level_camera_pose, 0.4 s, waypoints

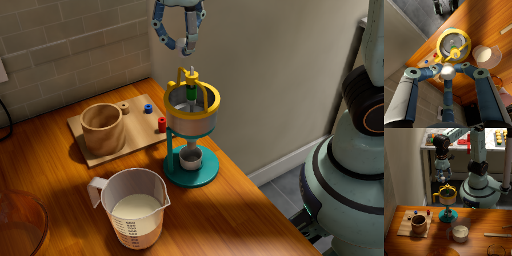R -16 386 666, 0 100 0, -62 1 -78, 24, tips 0 -20 146, 17 11 146, -16 10 146. Base. Camera 713, 0 67 74, 100 0 0
R496596417500600500438501422024t500500500i500500500m500500500 B500500500

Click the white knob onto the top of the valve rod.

R500596411500600500442500419009t500527485i467477475m530481477
